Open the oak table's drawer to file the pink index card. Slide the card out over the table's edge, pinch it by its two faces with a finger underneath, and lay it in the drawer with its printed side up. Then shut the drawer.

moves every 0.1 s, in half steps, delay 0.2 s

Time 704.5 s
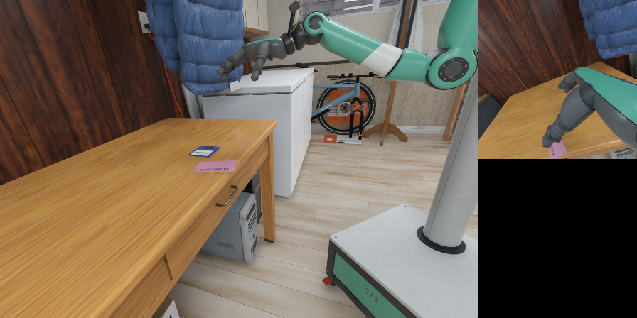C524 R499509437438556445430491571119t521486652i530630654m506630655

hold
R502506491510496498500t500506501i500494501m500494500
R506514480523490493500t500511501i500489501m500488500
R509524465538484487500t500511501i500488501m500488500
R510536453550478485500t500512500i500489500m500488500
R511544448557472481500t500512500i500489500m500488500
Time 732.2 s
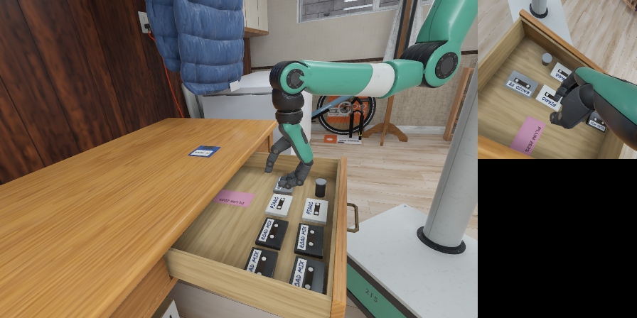C524 R527574394442578524572563469032t521532654i530584655m506584655

R588480444510500525500
R588480444510500525500
R586482444509500523500
R586482444509500523500
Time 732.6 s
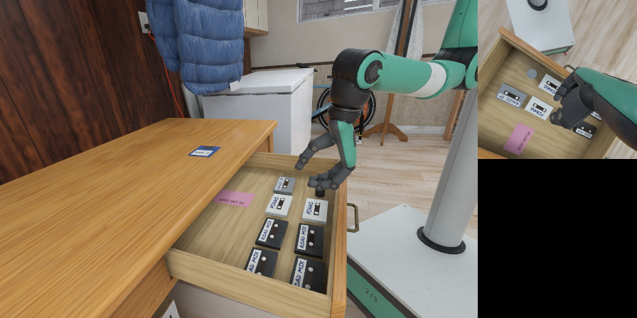C524 R548568380428563531558578476032t521532654i530585655m506584655

R586488444510500525500
R588500444510498526500
R584522447510498528500
R574550455513500530500
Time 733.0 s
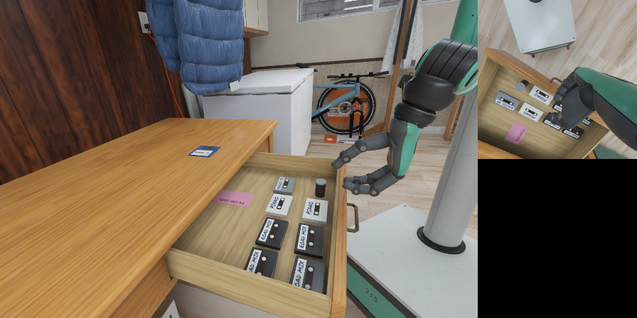C524 R564565370420548535544588481032t521532654i530585655m506584655

R554576468510500528500
R531594481508498525500
R507598494508498519500
R487592507505498513500
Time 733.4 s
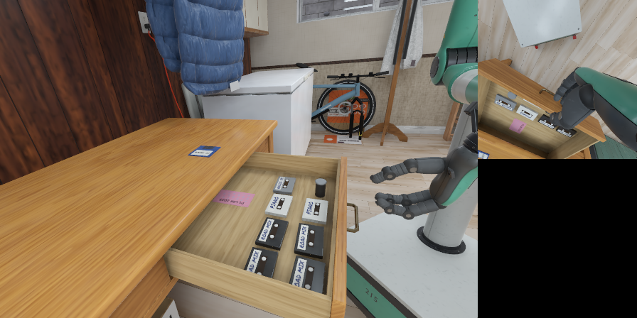C524 R578577361411525539523597490032t521532654i530585655m506584655

R474572514502498510500
R465538520
R467512518
R482502510
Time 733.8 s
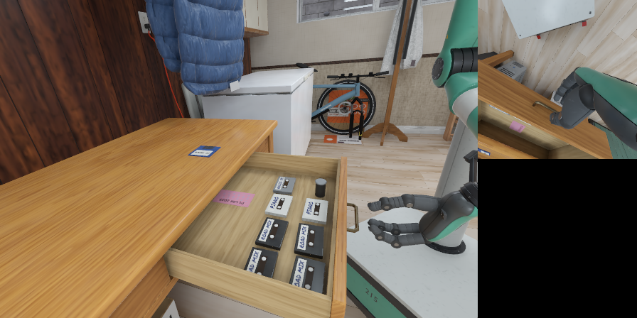C524 R573594363409513539512599495032t521532654i530585655m506584655

hold
R500500500
hold
R495500503
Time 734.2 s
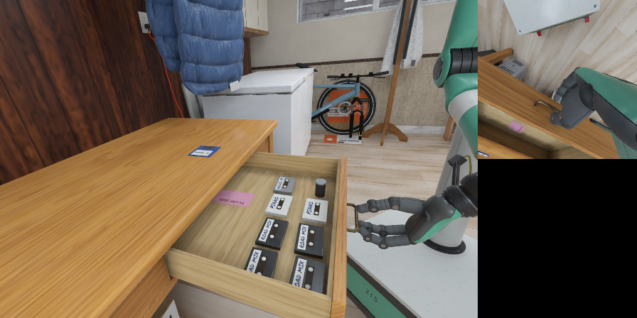C524 R571594365409514539513599494032t521532654i530585655m506584655

R479500509
R465500516
R455500520
R446500524
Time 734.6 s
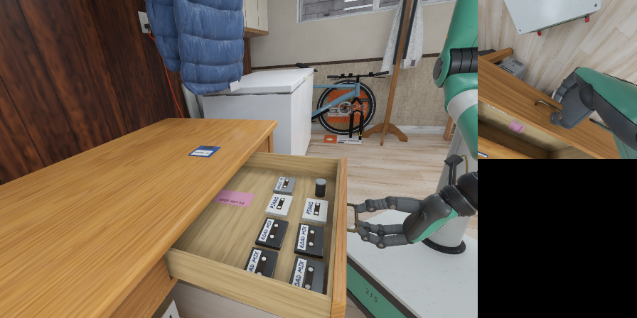C524 R568595366409514539513599494032t521532654i530585655m506584655

R429500530
R418498535
R410498538t500499500
R406498539
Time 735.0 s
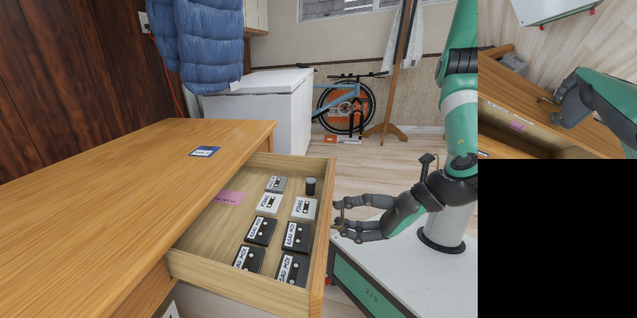C524 R554595372409514539513599494032t521532653i530585655m506584655

R405500542
R404498540
R404498540
R404498540
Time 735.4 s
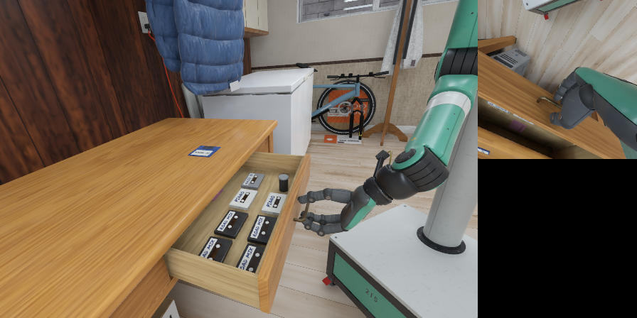C524 R531595382409514539513599494032t522532653i530585655m506584655

R406498539t500498500
R406498539
R406500539t499498500
R412500538
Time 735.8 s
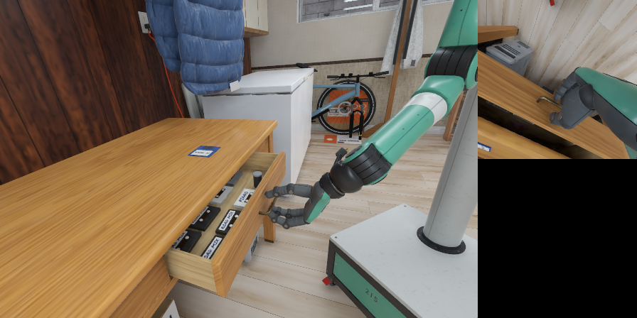C524 R509595391409513539512599495031t522533653i530585655m506584655

R425498533t499498500
R440498526
R455498518
R470498511t499498501
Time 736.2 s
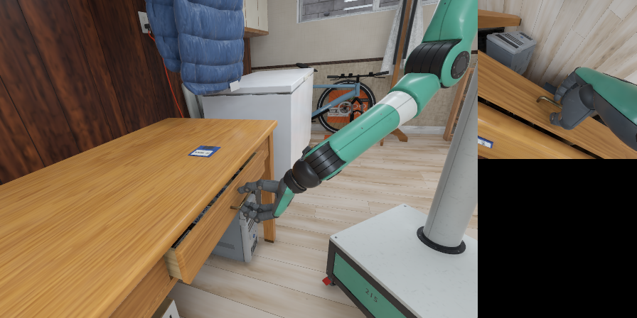C524 R493595398409513539512599495032t522532653i530585655m506584655

R481500508
R487500505
R487500505
R496500501
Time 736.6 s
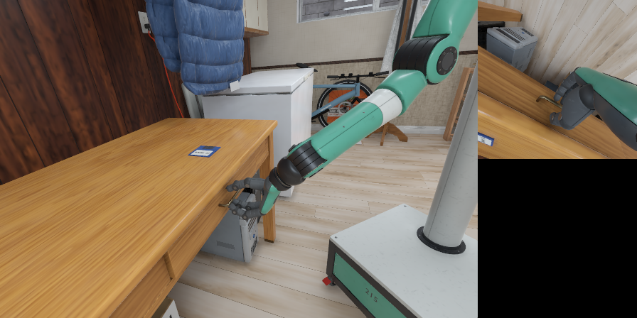C524 R488595400409514539513599495032t521532653i530585655m506584655

R524500489
R554498478t500496500i500504500m500504500
R575492469499500496500t500491500i500509500m500510500
R581480466496500491500t500487500i500514500m500514500
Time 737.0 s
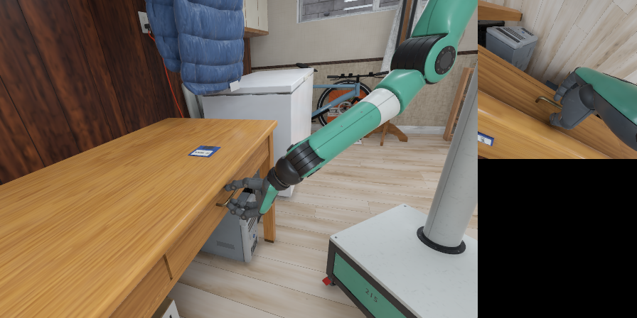C524 R491594399409514539513599494034t521530654i530585655m506584655

R575462469492500481500t500484500i500517500m500517500
R564446474490502474500t500482500i500517500m500517500
R556440475487502470500t500482500i500517500m500518500
R548446477488500472500t500482500i500517500m500518500
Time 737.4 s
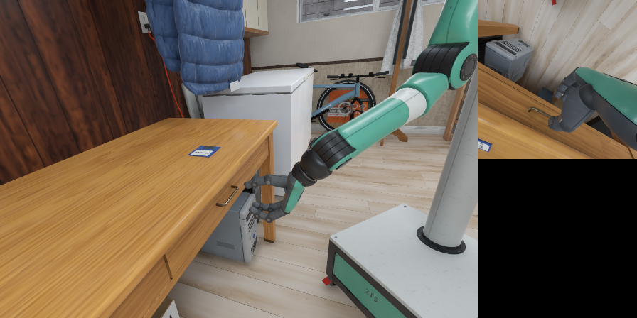C524 R508589392411526538524597490066t521515654i530602655m506601655

R537458484491500479500t501485500i500515500m500518500
R524472489495500485500t501486498i500514498m500514499
R511488495
hold
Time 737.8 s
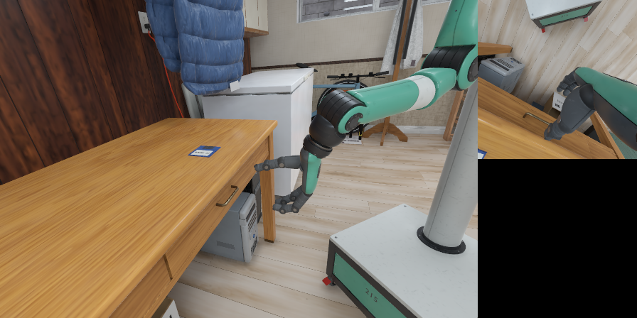C524 R518579387418545534542589482111t521493654i530624655m505624655

R500500500
hold
hold
hold
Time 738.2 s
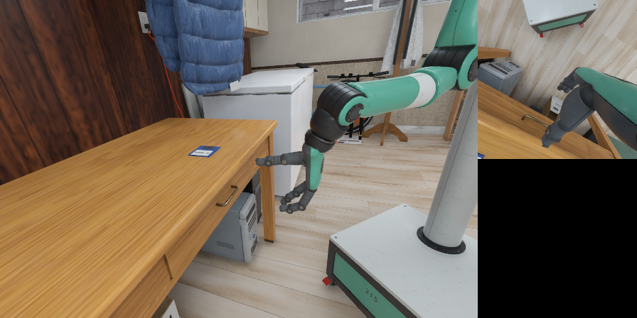C524 R518578387419547534543588482119t522487652i530625655m505630654

hold
hold
hold
hold
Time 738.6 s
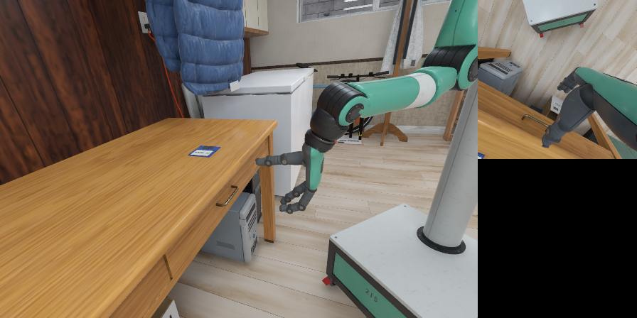C524 R518578387419547534543588482119t522487652i530625655m505630654

hold
hold
hold
hold
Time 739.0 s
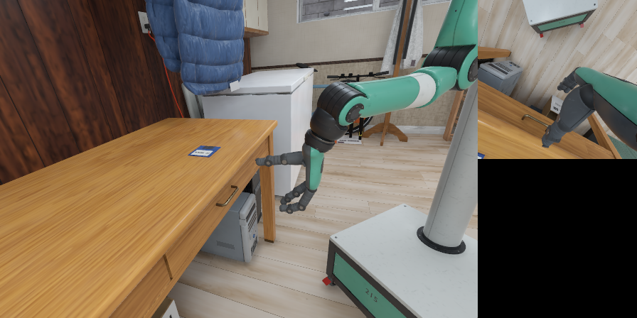C524 R518578387419547534543588482119t522487652i530625655m505630654

done
